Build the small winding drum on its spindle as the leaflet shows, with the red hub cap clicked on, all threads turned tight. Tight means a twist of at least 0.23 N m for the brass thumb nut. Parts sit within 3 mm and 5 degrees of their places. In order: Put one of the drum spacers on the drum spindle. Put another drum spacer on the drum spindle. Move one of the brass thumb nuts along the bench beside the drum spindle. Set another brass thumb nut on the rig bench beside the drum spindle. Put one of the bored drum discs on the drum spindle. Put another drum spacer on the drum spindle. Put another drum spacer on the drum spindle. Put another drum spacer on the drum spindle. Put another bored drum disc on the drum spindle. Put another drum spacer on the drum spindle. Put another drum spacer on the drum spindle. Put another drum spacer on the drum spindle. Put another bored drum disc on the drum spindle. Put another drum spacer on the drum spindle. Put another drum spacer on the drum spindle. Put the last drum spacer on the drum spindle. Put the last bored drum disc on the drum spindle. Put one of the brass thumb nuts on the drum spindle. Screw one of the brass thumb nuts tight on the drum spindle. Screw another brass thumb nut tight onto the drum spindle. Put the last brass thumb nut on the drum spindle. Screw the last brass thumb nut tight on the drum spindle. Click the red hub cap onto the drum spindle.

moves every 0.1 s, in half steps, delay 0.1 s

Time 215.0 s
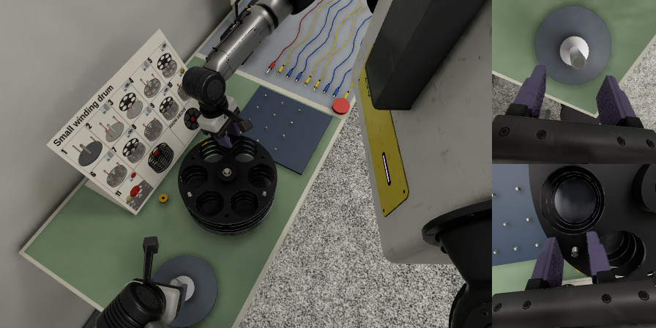C562 R489686362527595483448499414031e530624429 L457684269506595531598500481063e516638201

R497508503515444547495
R510504501509462530500e509490511
R526502496e510494509
R525500501
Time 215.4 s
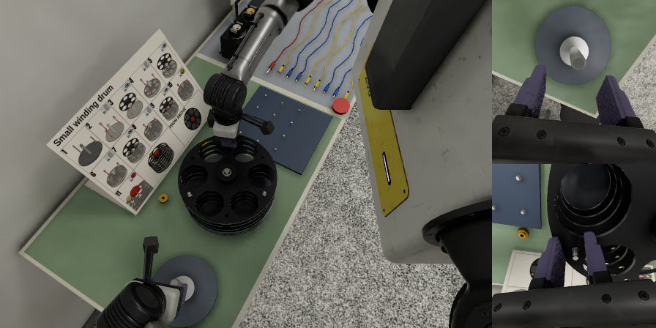C562 R489688362500600500484500401026e530622430 L458684269506595531598500481063e516638201

R510502507
R469500513
R436500511
R442498499
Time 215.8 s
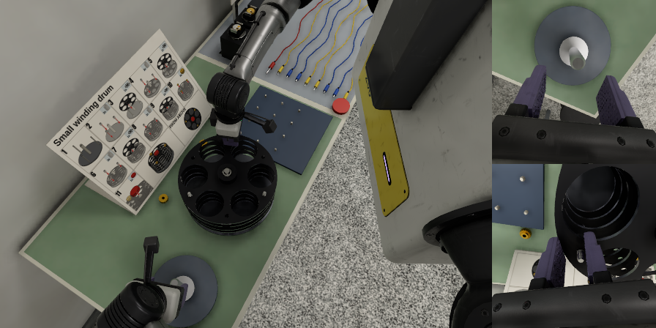C562 R488688364500600500484500401026e531621431 L458684269506595531598500481063e516638201

R479500485
R534500479
R565502485
R556500501
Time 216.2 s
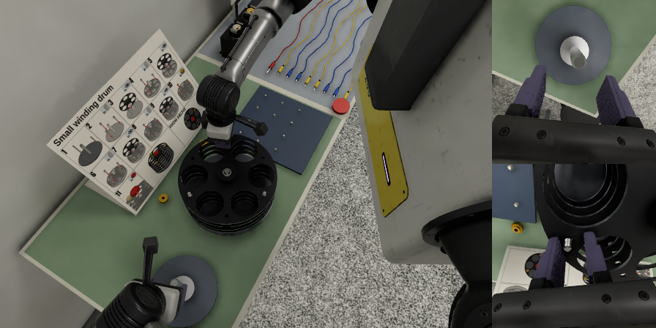C562 R485688362500600500484500401026e528623429 L457684269506595531598500481063e516638201

R521500515
R469500520
R435500515
R444498499
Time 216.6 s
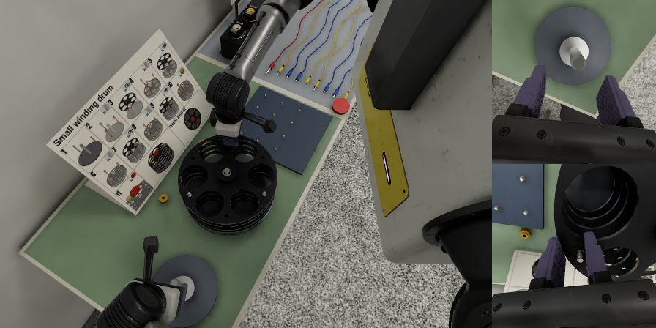C562 R490688364500600500484500401026e531622431 L458684269506595531598500481063e516638201

R479498485
R534502479
R565502485
R556500501
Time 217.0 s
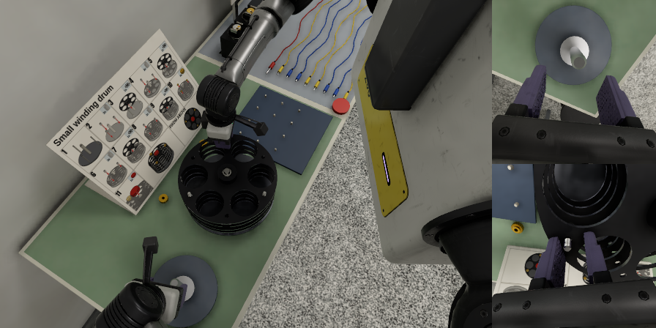C562 R487688361500600500484500401026e528623429 L457684269506595531598500481063e516638201

R518500516
R466500521499500502500e485486508
R435500515
R444498499
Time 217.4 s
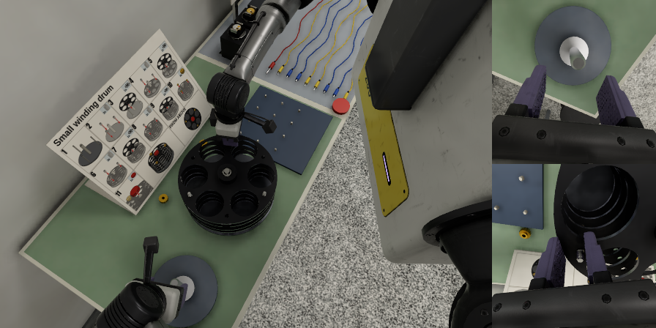C562 R490688364500600500484500401026e531622431 L458684269506595531598500481063e516638201

R480498483
R534500479
R565502485
R556502501
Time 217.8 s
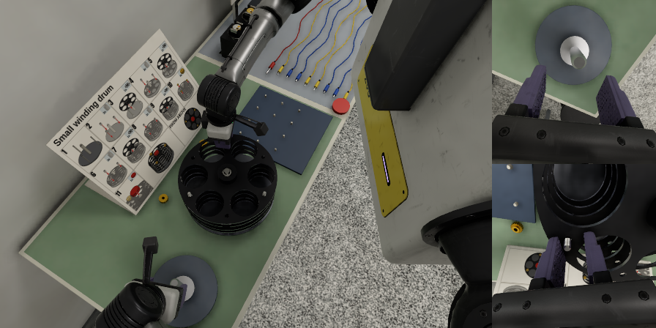C562 R487688361500600500484500401026e528623429 L457684269506595531598500481063e516638201

R521500515
R466498521
R434500517
R444500499
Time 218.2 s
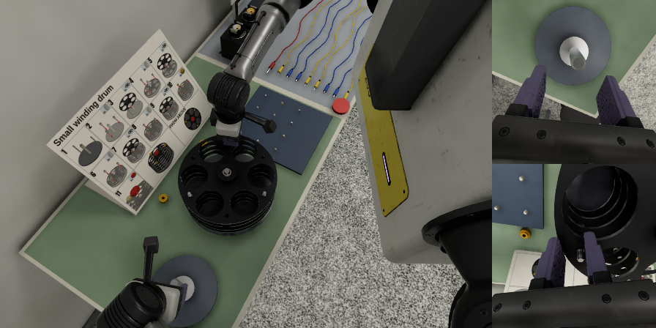C562 R488688364499600500484500401026e531621431 L458684269506595531598500481063e516638201

R480500483
R534500479
R565500485
R556500501
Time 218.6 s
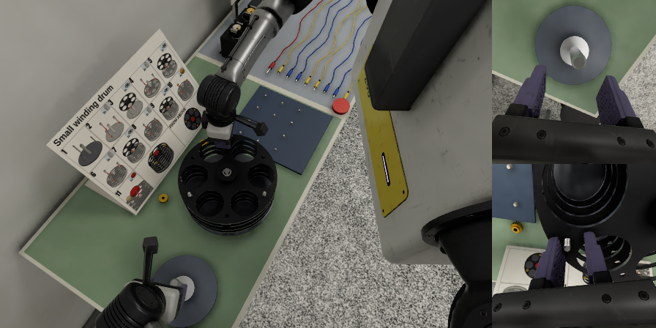C562 R487688361500600500484500401026e528623429 L457684269506595531598500481063e516638201

R521500515
R466500521
R436500518e468492496
R445498508
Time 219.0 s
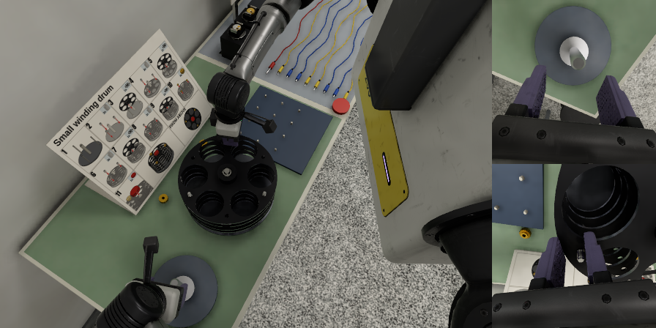C562 R488688364499600500484500401026e531622431 L458684269506595531598500481063e516638201

R476498503
hold
hold
R497500489
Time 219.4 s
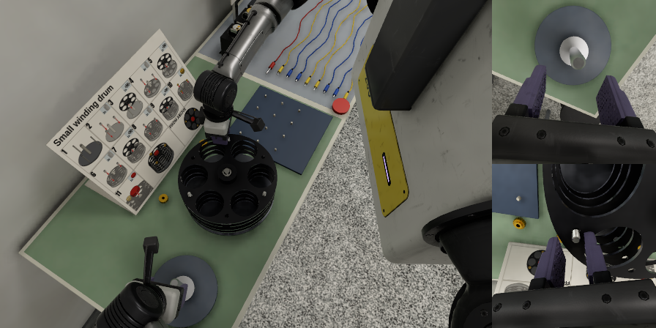C562 R483688365500600500484500401026e527621430 L458684269506595531598500481063e516638201

R502500480
R534502477
R565502485
R558500503
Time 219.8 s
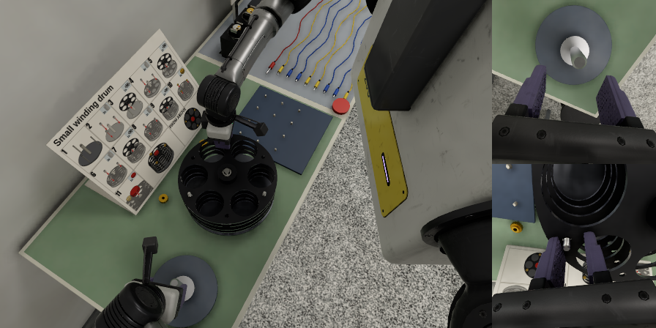C562 R487688361500600500484500401026e528623429 L457684269506595531598500481063e516638201

R520500517
R466498521
R435500515
R444500497
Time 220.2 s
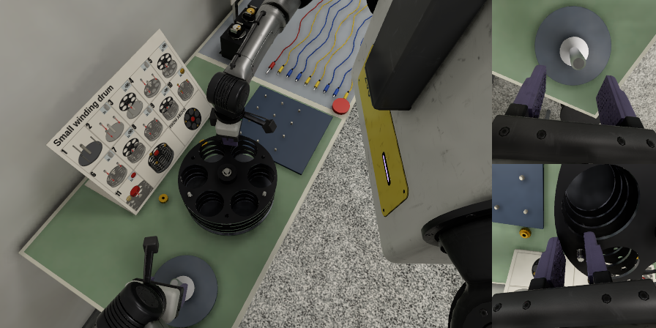C562 R490688364499600500483500401026e531621431 L458684269506595531598500481063e516638201

R480500483
R534500479
R565500485
R556500503
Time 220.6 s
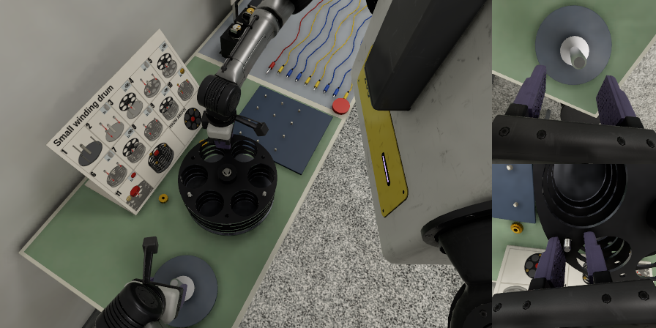C562 R487688361500600500484500401026e528623429 L457684269506595531598500481063e516638201

R520500517
R466500521
R435500515e466494494
R442498497
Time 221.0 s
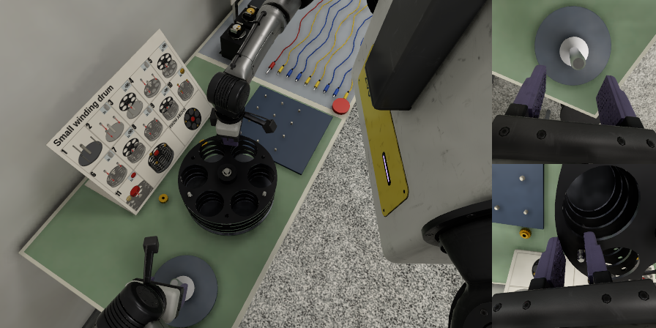C562 R488688364499600500484500401026e531622431 L458684269506595531598500481063e516638201

R480498483
R534500479
R565502485
R551502497
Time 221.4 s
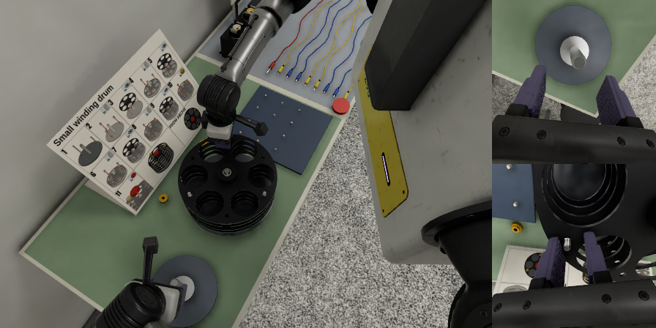C562 R487688361500600500484500401026e528623429 L457684269506595531598500481063e516638201

R514500509
R480498511
R472500508
R480500502
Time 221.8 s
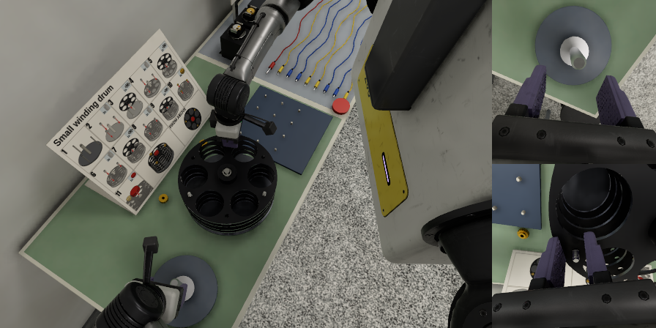C562 R489688363499600500484500401026e531622431 L457684269506595531598500481063e516638201

hold
hold
R500500500500500500474
hold
hold
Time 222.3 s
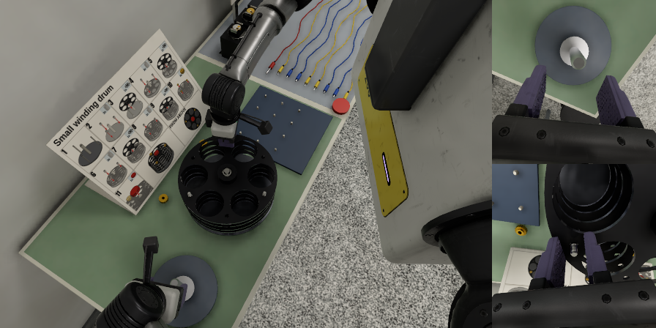C562 R487688363500600500484500401026e529622430 L458684269506595531598500481063e516638201

hold
hold
hold
hold
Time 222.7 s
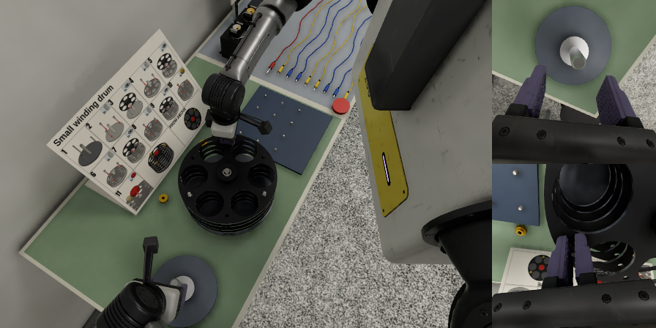C562 R487688363500600500484500401007e529622430 L457684269506595531598500481063e516638201

hold
R500500500500538500500
R500500500500578500500
R500500500500598500500
R502500501500600500500e528522486
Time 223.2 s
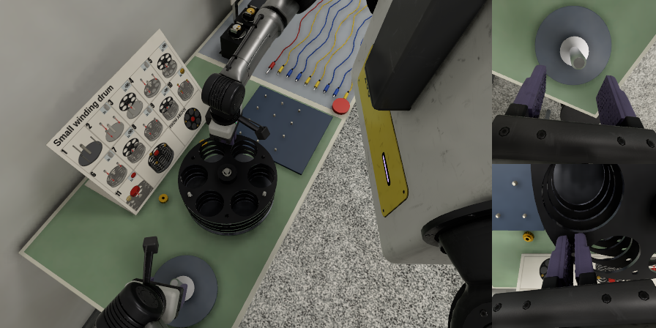C562 R487688363500600500460500408007e532624429 L457684269506595531598500481063e516638201

R500500500500600500500
R500500500500600500500
R500500500500600500500
R500500500500602500500e535528475
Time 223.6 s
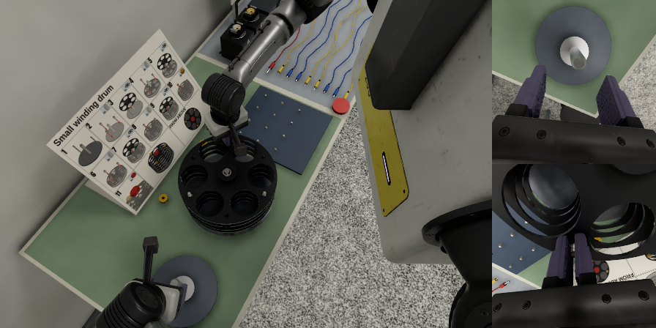C562 R487688363500600500411500455007e538629426 L457684269506595531598500481063e516638201

R500500500499600502500
R500500500500594500500
R500500500500562500500
hold
